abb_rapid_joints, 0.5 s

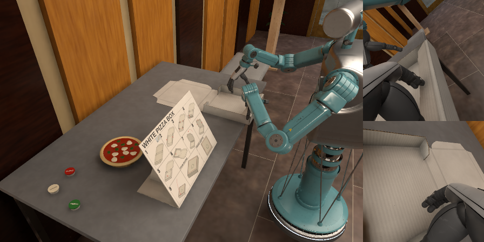R joints 61 18 -43 88 44 -97 15, 547 -109 76, -27 -14 -95, 82 47 -31, 87, tips 15 -5 125, 21 97 126, 4 98 126. L joints 41 29 -36 113 64 -80 -25, 442 81 54, 2 -6 -100, -25 97 -6, 96, tips 14 7 124, 21 -100 126, 4 -106 125. Torso joints 259. Base. Camera 206 1326 885, 37 -72 -59, -89 -45 -2
T_ROB_R: MoveAbsJ [61.5,17.7,-43.2,88.3,43.8,-96.8,14.6], vmax, fine, tool0;
T_ROB_R: g_MoveTo 87.4;
T_ROB_R: Set_thumb [14.8,-4.7,124.6];
T_ROB_R: Set_index [21.4,97.4,125.7];
T_ROB_R: Set_middle [4.3,97.8,125.6];
T_ROB_L: MoveAbsJ [40.6,29.5,-36.0,113.1,63.5,-80.0,-24.7], vmax, fine, tool0;
T_ROB_L: g_MoveTo 95.7;
T_ROB_L: Set_thumb [13.9,7.4,123.6];
T_ROB_L: Set_index [21.4,-100.3,125.9];
T_ROB_L: Set_middle [4.3,-106.4,124.9];
Set_torso [258.5];
Set_base [0.0,0.0,0.0];

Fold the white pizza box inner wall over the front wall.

T_ROB_R: MoveAbsJ [59.6,18.2,-42.4,93.4,42.8,-98.6,20.0], vmax, fine, tool0;
T_ROB_R: g_MoveTo 81.5;
T_ROB_R: Set_thumb [14.8,3.3,125.6];
T_ROB_R: Set_index [21.4,93.5,126.7];
T_ROB_R: Set_middle [4.3,95.8,125.6];
T_ROB_L: MoveAbsJ [40.9,29.1,-37.7,112.4,62.7,-81.3,-25.0], vmax, fine, tool0;
T_ROB_L: g_MoveTo 94.4;
T_ROB_L: Set_thumb [16.0,6.5,123.8];
T_ROB_L: Set_index [22.0,-103.7,124.8];
T_ROB_L: Set_middle [4.2,-106.2,124.9];
Set_base [0.1,0.1,0.0];
